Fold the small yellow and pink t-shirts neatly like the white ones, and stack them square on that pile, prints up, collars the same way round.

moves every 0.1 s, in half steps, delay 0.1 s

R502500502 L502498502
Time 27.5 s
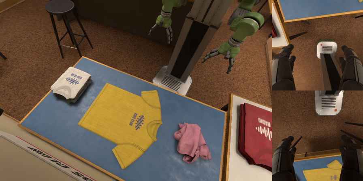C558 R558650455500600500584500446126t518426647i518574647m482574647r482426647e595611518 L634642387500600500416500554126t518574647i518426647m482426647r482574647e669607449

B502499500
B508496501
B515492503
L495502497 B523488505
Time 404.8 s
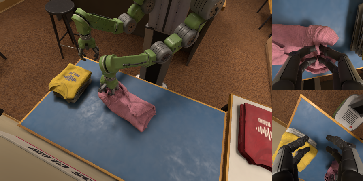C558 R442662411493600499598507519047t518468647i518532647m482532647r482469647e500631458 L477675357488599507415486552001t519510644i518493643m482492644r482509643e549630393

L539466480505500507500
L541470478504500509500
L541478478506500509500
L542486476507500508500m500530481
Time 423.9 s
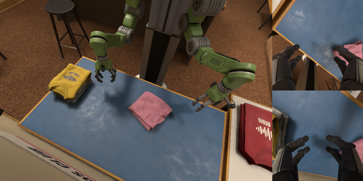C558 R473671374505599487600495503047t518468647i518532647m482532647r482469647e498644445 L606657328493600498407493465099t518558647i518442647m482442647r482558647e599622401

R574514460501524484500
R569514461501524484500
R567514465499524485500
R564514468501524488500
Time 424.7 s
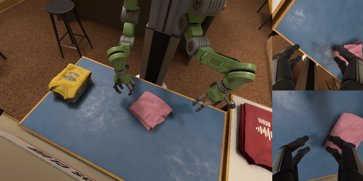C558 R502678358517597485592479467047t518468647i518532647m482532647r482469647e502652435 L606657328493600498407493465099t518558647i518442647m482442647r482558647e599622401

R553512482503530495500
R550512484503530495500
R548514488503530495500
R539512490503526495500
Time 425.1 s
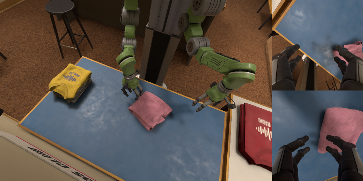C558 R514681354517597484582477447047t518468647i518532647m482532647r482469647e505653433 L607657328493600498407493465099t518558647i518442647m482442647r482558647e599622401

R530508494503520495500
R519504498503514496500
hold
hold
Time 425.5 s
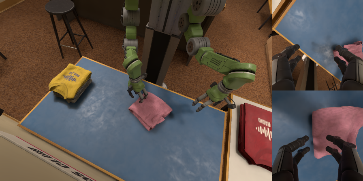C558 R521683352518597484572476435047t518468647i518532647m482532647r482469647e507654432 L607657328493600498407493465099t518558647i518442647m482442647r482558647e599622401

hold
hold
hold
R497498504
hold
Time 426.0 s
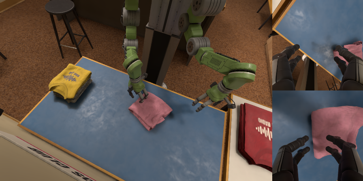C558 R521683352518597484571476434047t518468647i518532647m482532647r482469647e507654432 L607657328493600498407493465099t518558647i518442647m482442647r482558647e599622401

hold
hold
R500504502e500512498
R500512502
R500520502
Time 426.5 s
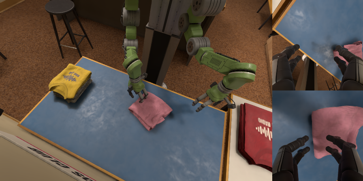C558 R520683352518597484571476434047t518468647i518532647m482532647r482469647e507654432 L607657328493600498407493465099t518558647i518442647m482442647r482558647e599623401

R500522502498500500500
R500528502
R500526502
R499522504
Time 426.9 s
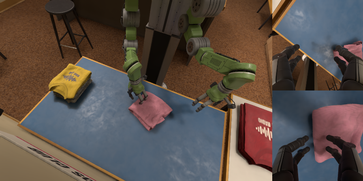C558 R521689352518597484571476434047t518468647i518532647m482532647r482469647e507656434 L607657328493600498407493465099t518558647i518442647m482442647r482558647e599623401

R499516504
hold
R500502502
hold
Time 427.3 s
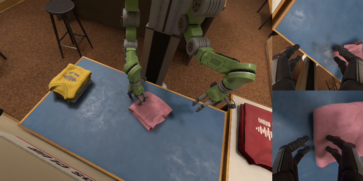C558 R521692352518597484571476434047t518468647i518532647m482532647r482469647e507657435 L607657328493600498407493465099t518558647i518442647m482442647r482558647e599623401

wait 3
R500500502
R500502502
hold
R500500502
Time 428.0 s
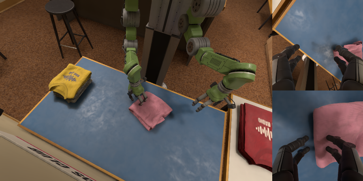C558 R521693352518597483571476434047t518468647i518532647m482532647r482469647e507657435 L607657328493600498407493465099t518558647i518442647m482442647r482558647e599623401

R500500502
R500502502
hold
R500500502
R500500502
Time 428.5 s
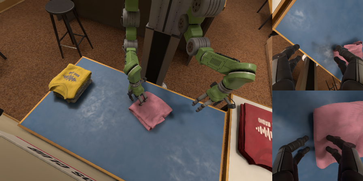C558 R521693351518597483571476434047t518468647i518532647m482532647r482469647e507657435 L607657328493600498407493465099t518558647i518442647m482442647r482558647e599623401

hold
R500502502
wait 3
Rt500501500i500499500m500499500r500501500
R502500500
hold
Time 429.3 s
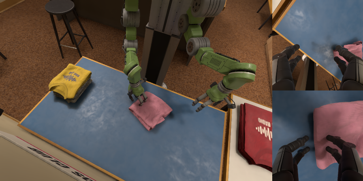C558 R521694351518597483571476434047t518469647i518531647m482531647r482469647e507657435 L607657328493600498407493465099t518558647i518442647m482442647r482558647e599623401

R502502500t500503499i500496499m500496499r500505499
R502502498t500509498i500488497m500488497r500513497
Rt500515496i500479494m500479494r500522493
R502500500t500518495i500475492m500475492r500525491
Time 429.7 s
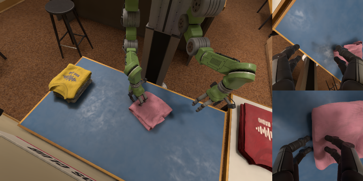C558 R521694351518597483571476434033t518475645i518524645m482524645r482477645e507657435 L607657328493600498407493465099t518558647i518442647m482442647r482558647e599623401

R502500500t500508499i500489498m500488498r500511498
R502500500t500500501i500501502m500500502r500498502
R502502500t500496503i500507504m500504503r500495503
R504502501t500496503i500508504m500505503r500494503
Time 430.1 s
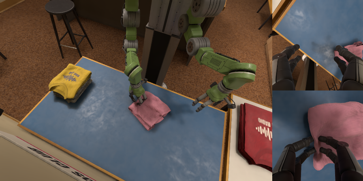C558 R522694350518597483571476434010t518485644i518511642m482512643r482488643e507657434 L607657328493600498407493465099t518558647i518442647m482442647r482558647e599623401

R502502498t500494502i500509503m500509503r500491503
R502502498t500497501i500506502m500506502r500494502
Rt500498501m500506502
R502502500t500499501r500499501
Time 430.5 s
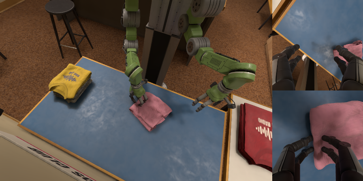C558 R523695350518597483571475434023t518480646i518519646m482518646r482480646e508657434 L607657328493600498407493465099t518558647i518442647m482442647r482558647e599623401

R502502500t500501500i500498500m500498500r500503500
R502502500t500506498i500491497m500490497r500510497
R502502498t500512495i500482493m500482493r500518493
R502502498t500516493i500478490m500477490r500522490
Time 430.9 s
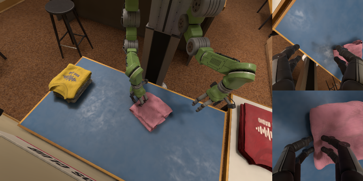C558 R523695349518597484571476434015t518484645i518515645m482515645r482485645e508656433 L607657328493600498407493465099t518558647i518442647m482442647r482558647e599623401

Rt500515494i500479491m500478490r500521490
R502500500t500510496i500485494m500482492r500517492
R502502500t500513495i500482491m500478490r500520490
R502502500i500482491m500479490
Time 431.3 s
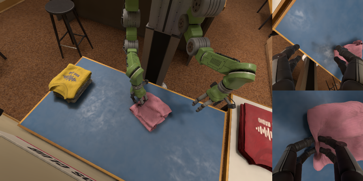C558 R524695349518597483571475435001t518490643i518507643m482510643r482491643e508656433 L607657328493600498407493465099t518558647i518442647m482442647r482558647e599623401

R502502500t500517492i500477487m500474486r500525487
R502502498
Rt500519490i500473484m500471483r500529484
R502502500t500520490m500470483r500530483
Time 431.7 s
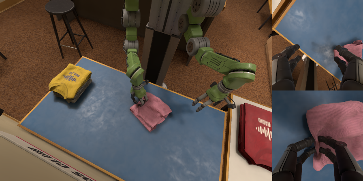C558 R524695348518597483571475434001t518490644i518507643m482509643r482490643e508656433 L607657328493600498407493465099t518558647i518442647m482442647r482558647e599623401

R504502501t500520489i500472483
R504502499m500470482
Rt500520489m500469482
R502502500r500530482
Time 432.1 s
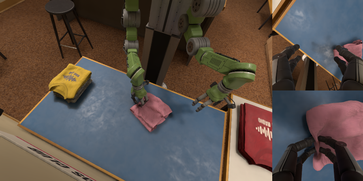C558 R525695348518597483571475434001t518491644i518508643m482509644r482491643e508656432 L607657328493600498407493465099t518558647i518442647m482442647r482558647e599623401

R502502500
hold
R502504502
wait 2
R502492502
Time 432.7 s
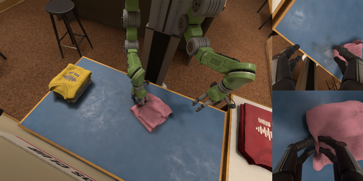C558 R525695347518597483571475434001t518491644i518508643m482509644r482490644e508656432 L607657328493600498407493465099t518558647i518442647m482442647r482558647e599623401

R502484500
R505476497500498500500
R507466495
R507458495r500531482
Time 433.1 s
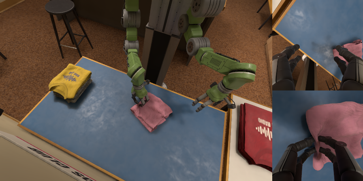C558 R526692347518597483572476435001t518491644i518508643m482509644r482490644e509655431 L607657328493600498407493465099t518558647i518442647m482442647r482558647e599623401

R507456495
R508458493502500500500
R508456491t500521489i500471483m500469481
R508456491
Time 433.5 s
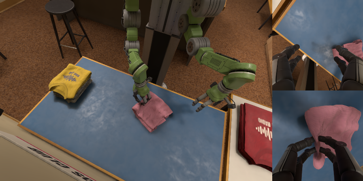C558 R527684345518597484572476435001t518491644i518508643m482509644r482491644e510653426 L607657328493600498407493465099t518558647i518442647m482442647r482558647e599623401

R510456490500498500500r500531481
R515456487502496502500i500471482
R517454485502496502500m500468480
R518452481500496500500
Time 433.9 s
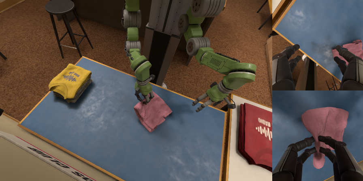C558 R530675343517597485573477435001t518491644i518507644m482509644r482491644e511649421 L607657328493600498407493465099t518558647i518442647m482442647r482558647e599623401

R518454481502496500500
R518452481502496502500
R518452483500496502500
R513452484500496500500
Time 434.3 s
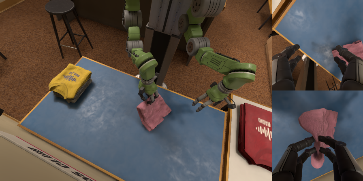C558 R534665338517598486575479437001t518491644i518507644m482509644r482491644e514642413 L607657328493600498407493465099t518558647i518442647m482442647r482558647e599623401

R509452486502496500500
R503450486502492502500
R498450491501486504500
R493446492502480509500
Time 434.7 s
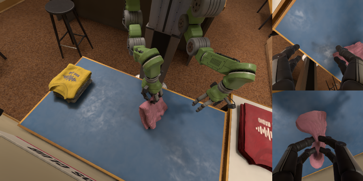C558 R536655334516598488578480440001t518491644i518507644m482509644r482491644e515632408 L607657328493600498407493465099t518558647i518442647m482442647r482558647e599623401

R491442492504476511500
R487442493506474511500
R485444493506472511500
R483448492506472511500
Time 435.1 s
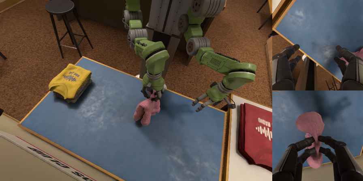C558 R535644332511599493588487453001t518491644i518507644m482509644r482491644e516616405 L607657328493600498407493465099t518558647i518442647m482442647r482558647e599623401

R483452494506474511500
R480460496504474511500
R480470498502474511500
R486482499501484506500
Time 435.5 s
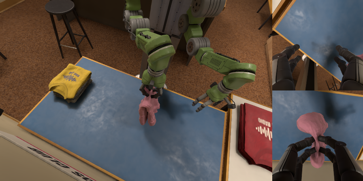C558 R531634330504600499596496471001t518491644i518507644m482509644r482491644e517600402 L607657328493600498407493465099t518558647i518442647m482442647r482558647e599623401

R493492503500494502500
hold
hold
hold
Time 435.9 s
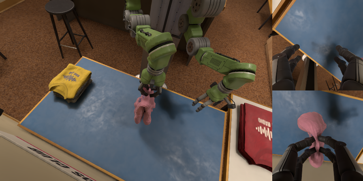C558 R529632330501600499598499479001t518491644i518507644m482509644r482491644e516597402 L607657328493600498407493465099t518558647i518442647m482442647r482558647e599623401

R487490503499488506500
R471480502498476510500
R460476506500472510500
R453478509500472510500
